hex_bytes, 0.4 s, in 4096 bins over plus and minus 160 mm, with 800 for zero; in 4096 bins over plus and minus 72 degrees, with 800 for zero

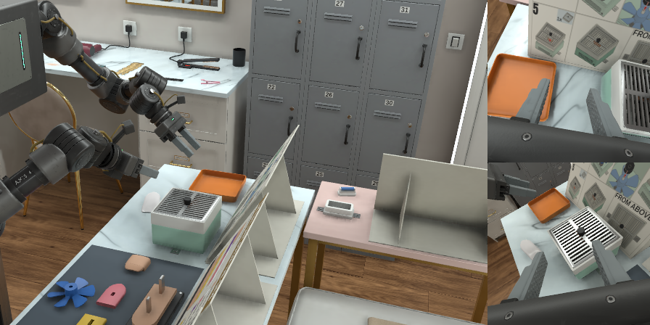R -223 664 1301, 51 56 65, 77 2 -63, 60. L -123 736 1590, 72 67 -21, -28 0 -96, 50. Camera 917, 2 44 90, 100 -5 0

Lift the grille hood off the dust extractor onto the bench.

7DD882C8574F79A8647468008008008008008008C6
